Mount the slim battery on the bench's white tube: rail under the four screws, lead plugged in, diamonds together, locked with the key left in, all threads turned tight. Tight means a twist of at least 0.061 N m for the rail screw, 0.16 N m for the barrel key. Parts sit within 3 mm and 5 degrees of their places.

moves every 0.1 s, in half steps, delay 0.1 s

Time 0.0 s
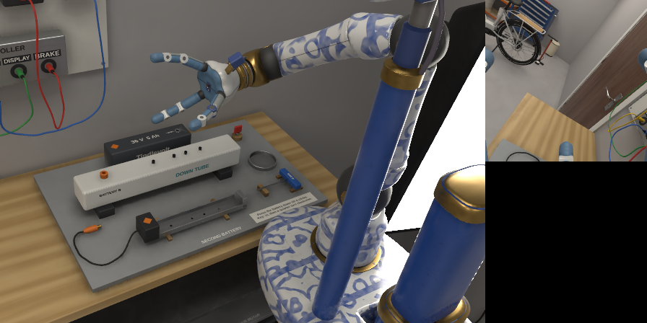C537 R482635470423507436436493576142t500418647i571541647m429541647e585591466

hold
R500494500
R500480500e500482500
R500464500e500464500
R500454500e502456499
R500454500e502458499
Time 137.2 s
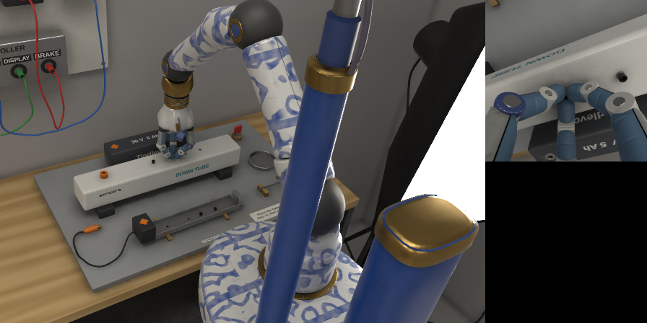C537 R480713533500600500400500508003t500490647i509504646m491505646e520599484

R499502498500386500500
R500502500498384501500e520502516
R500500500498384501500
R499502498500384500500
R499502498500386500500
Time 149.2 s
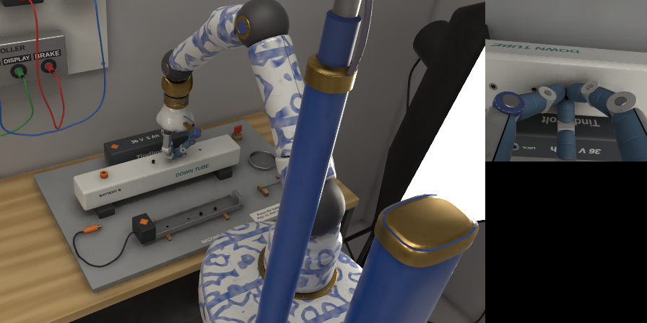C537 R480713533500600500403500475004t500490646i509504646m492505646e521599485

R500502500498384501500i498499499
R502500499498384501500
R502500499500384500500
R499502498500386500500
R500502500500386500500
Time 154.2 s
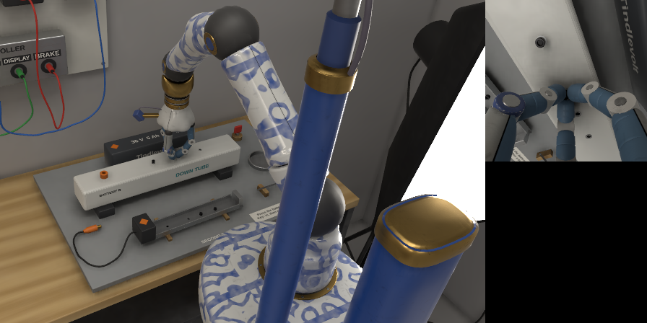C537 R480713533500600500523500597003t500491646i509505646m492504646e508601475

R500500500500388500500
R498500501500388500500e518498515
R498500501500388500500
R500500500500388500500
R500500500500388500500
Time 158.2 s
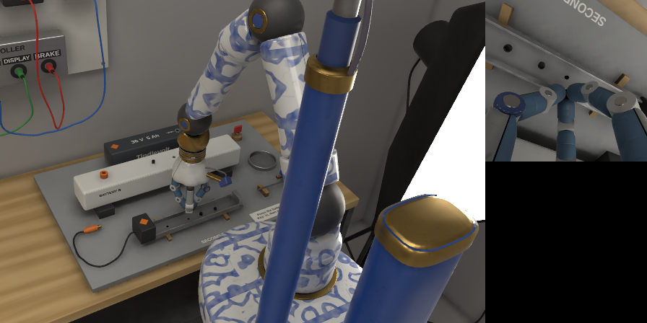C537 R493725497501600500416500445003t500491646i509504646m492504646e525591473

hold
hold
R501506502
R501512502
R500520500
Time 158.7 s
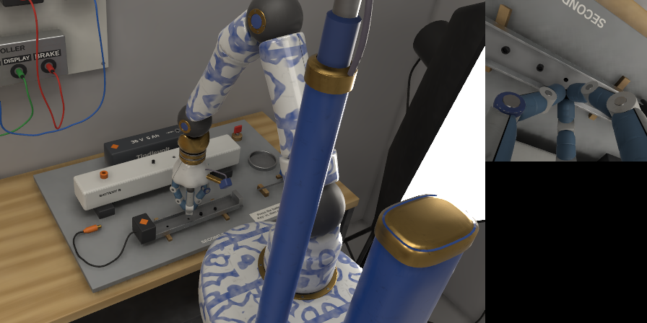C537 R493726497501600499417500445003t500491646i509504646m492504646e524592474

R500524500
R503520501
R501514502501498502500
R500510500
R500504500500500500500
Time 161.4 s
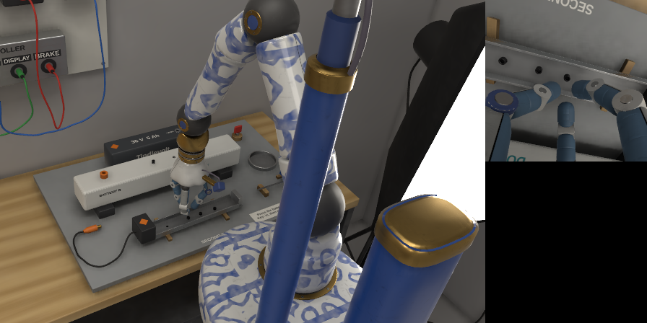C537 R492723499500600500402500481015t500485647i514507646m487508646e523590471

R485456518500604500500i500501500
R484454516500608500500
R484454516500608500500
R483460519500608500500
R482466521500608500500
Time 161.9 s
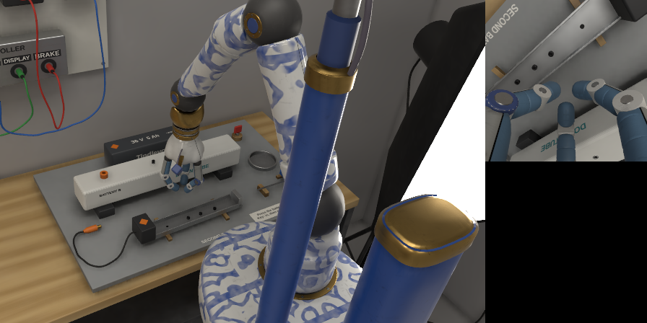C537 R487711503500600500433500574015t500485647i514508647m486508646e522587463

R480478525500608500500
R476488527500608500500
R474496528500608500500
R474502528500608500500e457520496
R475504530500608500500
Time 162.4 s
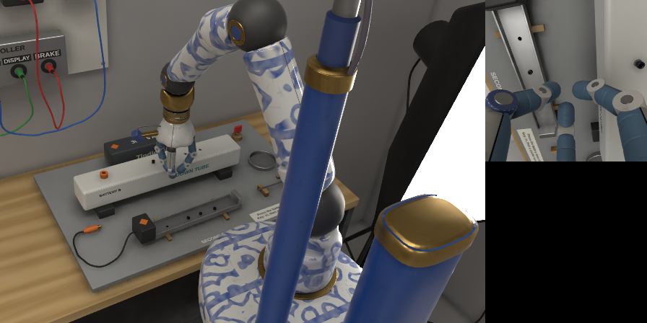C537 R481708511500600499529501596015t500485647i514508647m486508646e514590461

R474502531502608499500
R474502531502608499500
R473504529501608502500
R473504529501608502500
R474502528500606500500
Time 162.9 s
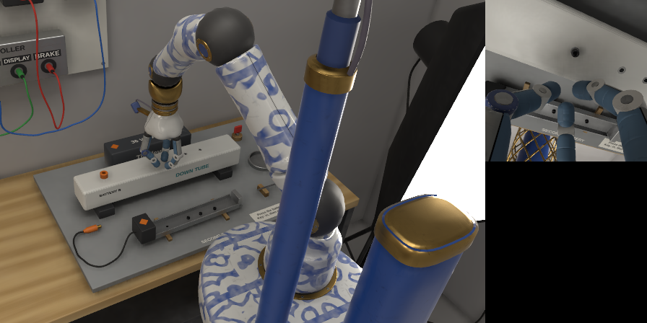C537 R473709519500600499597501523015t500485647i514508647m486508646e502598461

R476502527502598499500
R480502525502588499500
R485502518501564502500
R490502510501540502500
R496500505500520500500
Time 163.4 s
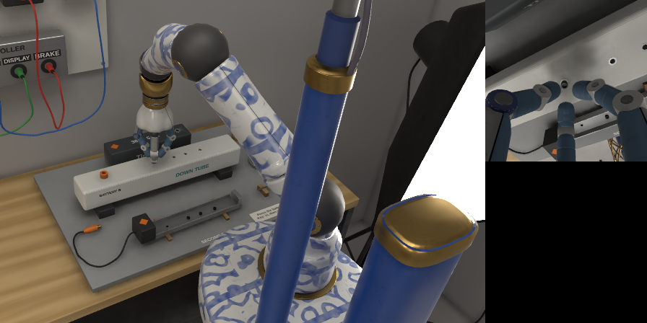C537 R468709524500600499590500457015t500485647i514508647m486508646e495604460

hold
hold
hold
R500508500
R500516500502500499500
R502516499
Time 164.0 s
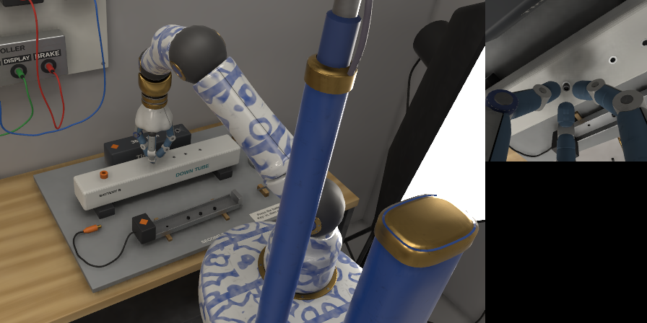C537 R468711525500600499588500452015t500485647i514508647m486508646e493606461

R502512499
R500508500
R500506500
hold
hold
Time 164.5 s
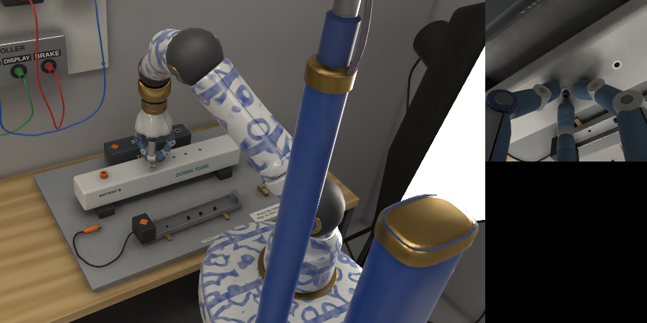C537 R468713525500600500588500452015t500485646i514508647m487508646e492607461

hold
R500502500t500499500
Rt500502500i498499500m502499500
Rt500504500i496498500m504498500
hold
Rt500505500i496498500m499500500
Rt500505500i496497500m499501500
Rt500499500i496497500
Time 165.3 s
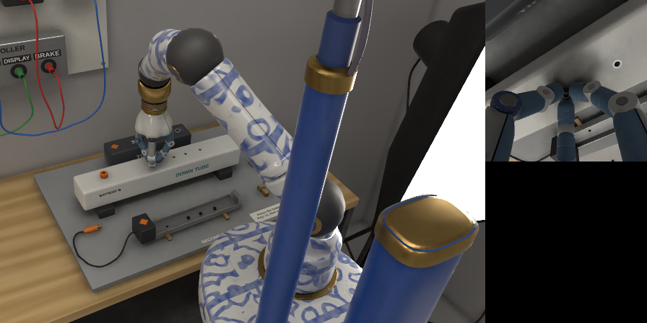C537 R468713524500600500588500452008t500489647i510506647m489507647e492607461

Rt500502499i498498499m503498499
Rt500504498i496497497m506497498
R500504500500492500500m505497498
R500502500500450500500
R501502497500406500500
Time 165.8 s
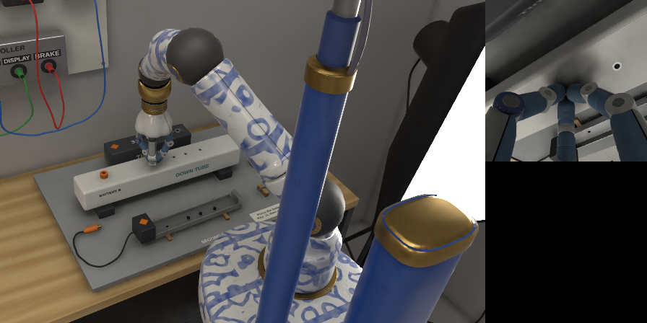C537 R468713525500600500589500454004t500490646i508505646m491505646e493607461

R500502500500386500500
R502502499499384498500
R502502499499384498500
R502502499498382501500
R502502499498382501500
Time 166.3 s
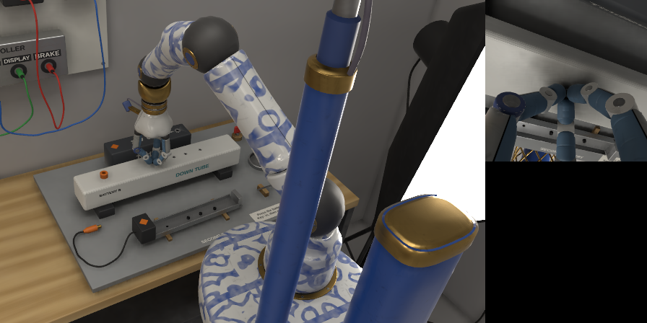C537 R468713525500600500580500560003t500491646i508506646m491505645e501602469

R500502500500384500500
R500502500500384500500
R502502499500382500500e521496521
R503502501500384500500i497495498m503498499
R500502500500384500500
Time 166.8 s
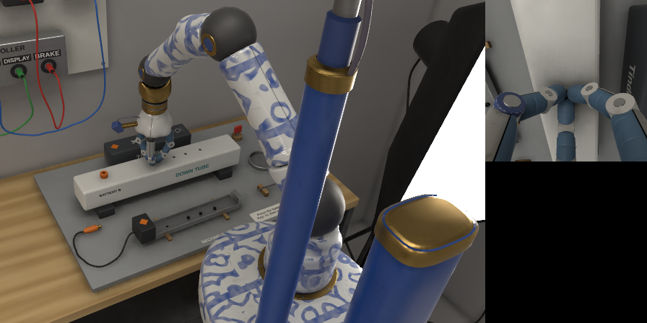C537 R468713525499600500494500600004t500491646i508506646m491505646e506601473

R501502502499382498500
R501502502499384498500
R500502500500384500500
R500502500498384501500
R500502500500384500500
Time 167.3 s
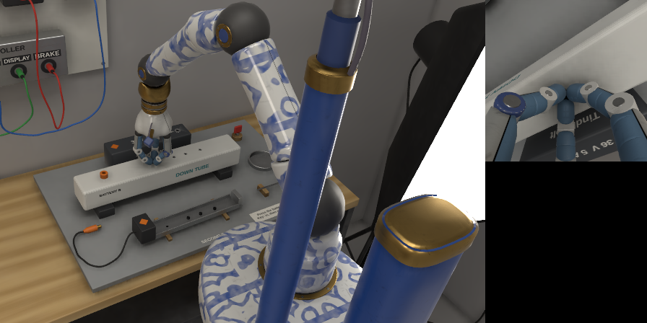C537 R468713525500600499408500540003t500491646i508505646m491505646e513600479

R500502500500382500500
R500502500500382500500i497498498m504499498
R500502500500384500500
R500502500500384500500
R500502500500384500500
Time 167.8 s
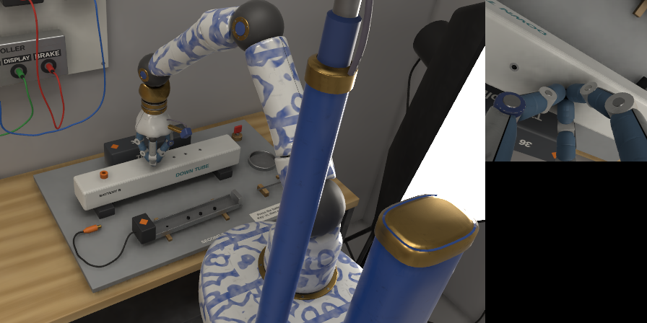C537 R468713525501600500431500428003t500490646i508505646m491505646e521602487

R500502500500384500500
R499502498500382500500
R499502498499382498500
R500502500499392498500t500503499i498498499m502499499
R500502500498434501500t500501500i499499500m501500500
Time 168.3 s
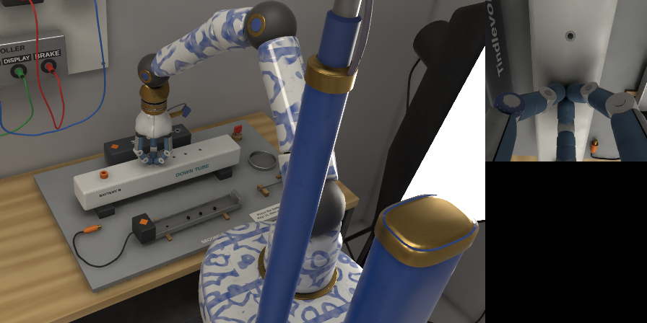C537 R468713525501600500533500406003t500490647i508505646m491505645e527604494

R499502498498484501500t500499500i501500500m499500500
R499502498500544500500t500498500i501501500m499501500
R500502500500592500500t500498500i502501500m498501500
R502502499500614500500t500497500
R502500499500618500500m499500500
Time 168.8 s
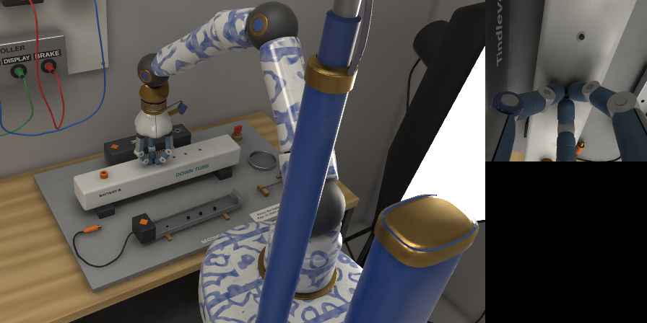C537 R468713525500600500507500400007t500489646i511506646m490506646e524603491

R500500500500616500500i501501500e470490471
R500500500500616500500
R500500500500616500500m501500500
R501500502500616500500
R500500500500616500500
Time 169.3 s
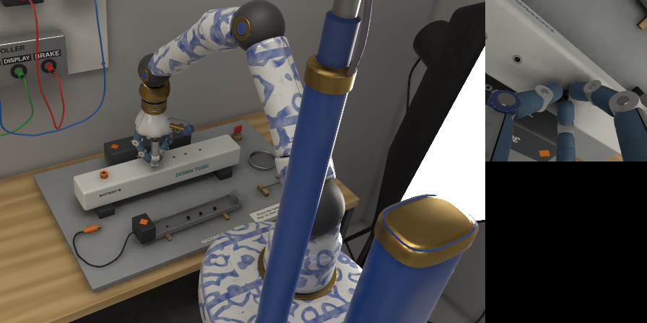C537 R468713525500600499413500450009t500487646i511506646m489506646e517601484

R500500500500616500500
R500500500499616498500
R500500500500614500500
R500500500500614500500t500499500m499500500
R502500499500614500500
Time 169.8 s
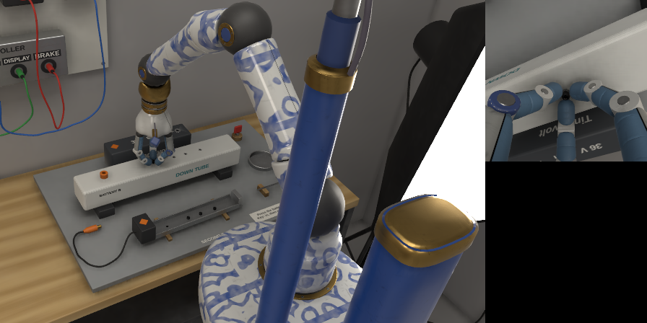C537 R468713525500600499416500555009t500487646i511506646m490506646e511600478

R500500500500616500500
R500500500500616500500
R500500500500614500500
R500500500500616500500
R500500500500616500500
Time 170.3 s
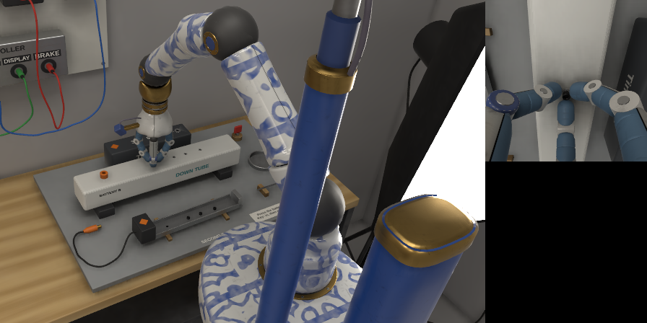C537 R468713525499600499511501599010t500486646i511506646m489506646e505601472

R502500499500614500500
R502500499502614499500
R500500500502614499500
R500500500500616500500
R500500500500616500500t500502501i498499501m501500501
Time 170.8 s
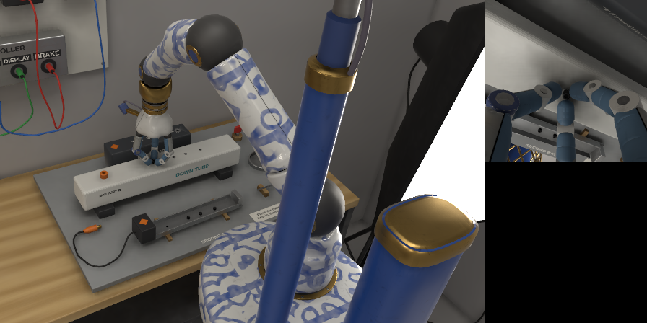C537 R468713525500600500589500545010t500486646i511506646m489506646e499603467

R500500500500614500500t500504500i496498500m503499500
R500500500500606500500t500505500i496498500m504498500
R500502500500566500500t500505500i495497500m504498500e477514483
R499500498500524500500t500501500i498500500m500499500
Rt500504498i494498497m505497497
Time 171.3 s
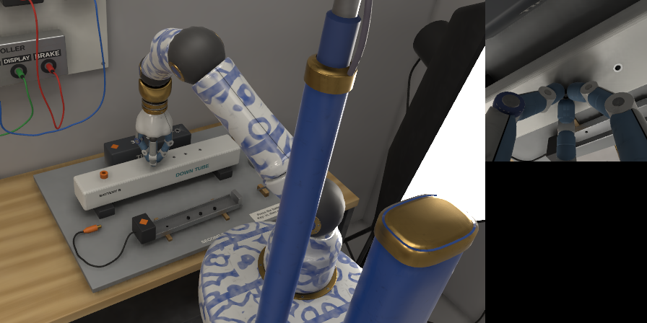C537 R468713525499600500589501454005t500490647i509505647m491506647e493606461

hold
R500502500500490500500m504498497
R500504500500450500500t500503498i495498497m503498498
R502504499500406500500
R502504499500386500500i496496497
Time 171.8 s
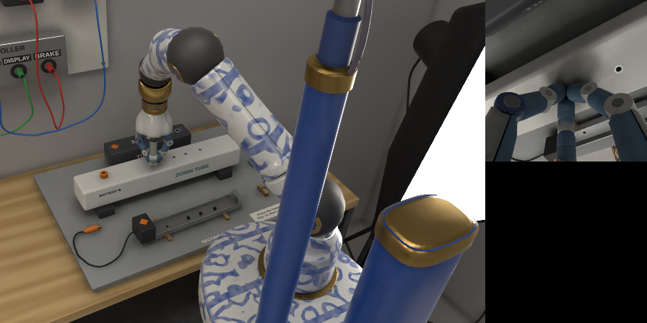C537 R468713525500600500597500476003t500490647i508505646m491505646e495605463

R502504499500384500500
R500504500500382500500
R502504499499382498500
R502504499499384498500
R502504499500382500500
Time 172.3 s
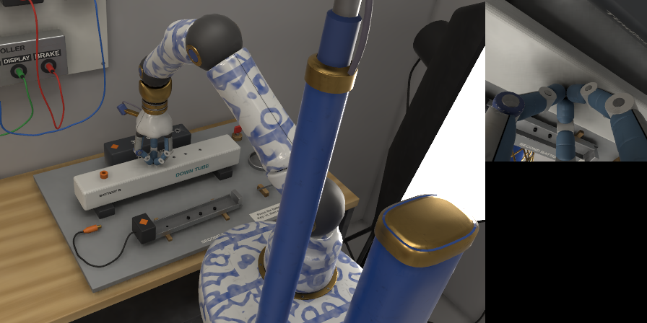C537 R468713525500600500573500568003t500490646i508505646m491504646e501602468

R502504499500382500500i497496498m504500498
R502502499500384500500
R500502500497382499500
R500502500499382498500i497495498
R500502500500382500500
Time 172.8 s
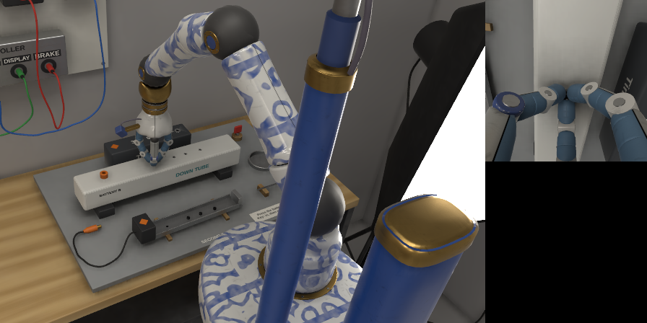C537 R468713525500600499462501593003t500491646i508505646m491505646e509600476

R503502501498382501500
R503502501498382501500m505498498
R500502500500382500500
R500502500500382500500
R500502500500384500500
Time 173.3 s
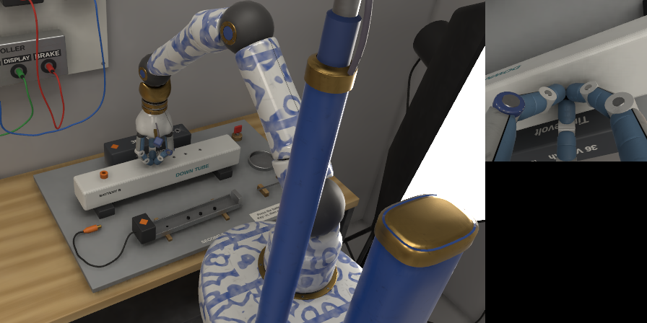C537 R468713525500600499400500507003t500490646i508504646m491506646e516601483

R500502500500384500500
R500502500500382500500i496498498
R500502500500382500500
R500502500500382500500e520508519
R500502500500382500500
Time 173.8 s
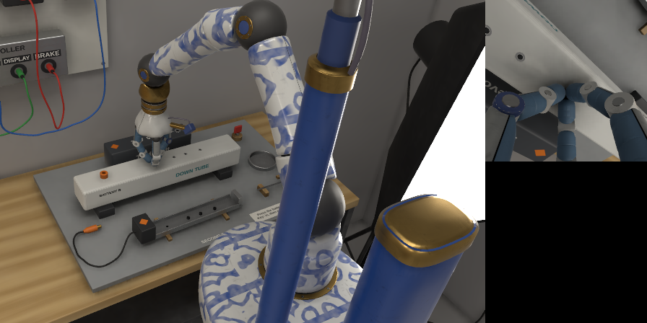C537 R468713525501600500448500414003t500490646i508504646m492505646e522602488

R500502500500384500500
R500502500500382500500
R500502500500390500500t500502499i497498499m503498499
R500502500498432501500t500501500i499499500m501499500
R500502500498482501500t500499500i501500500m500501500
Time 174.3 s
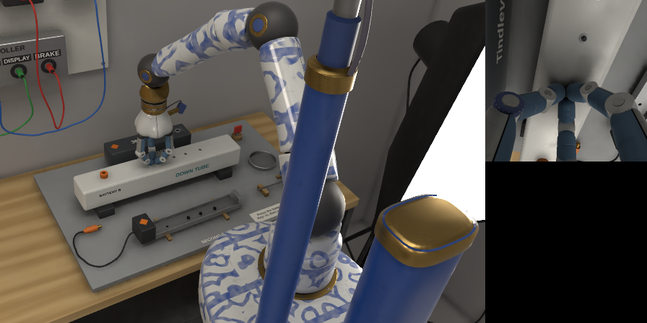C537 R468713525501600500546500411004t500490646i509504646m491505646e527605494

R500502500500544500500t500499500i501501500m499501500
R500502500500592500500t500498500i502501500m498501500
R500502500500612500500t500498500m498501500
R500502500500616500500t500498500
R502502499500618500500t500498500i501502500
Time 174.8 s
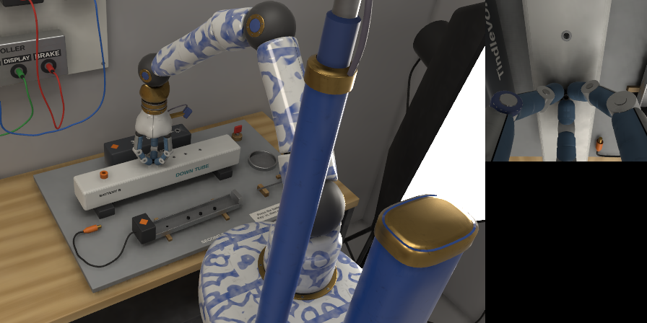C537 R468713525500600500485500401008t500488646i510504646m490506646e523603489

R500502500500618500500
R501500502500616500500t500498500
R501500502499616498500
R500500500499616498500t500499501
R500500500502616499500i501501500
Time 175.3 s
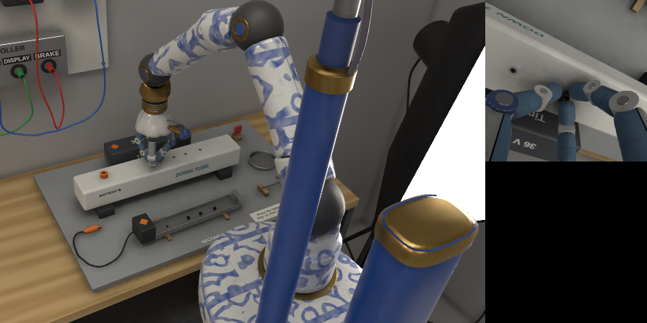C537 R468713525500600499405500470010t500486646i511506646m490507646e517601483

R500500500502616499500t500501500
R500502500500616500500i500499500
R500502500500616500500
R502500499500614500500
R502500499500616500500m500500499
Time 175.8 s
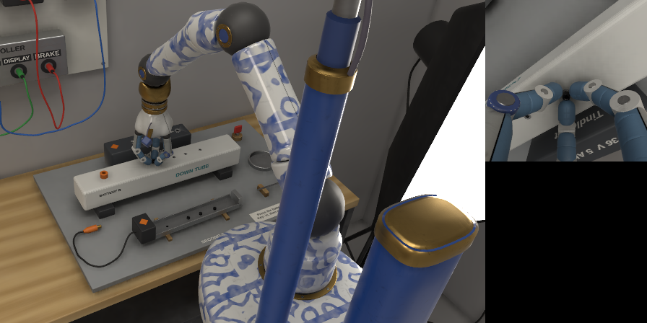C537 R468713525500600499430501572010t500487646i512505646m489507646e510600477

R500500500500616500500
R500500500500614500500i500501500m500499500
R500500500502616499500
R500500500502616499500m500500501e468506472
R500500500500614500500
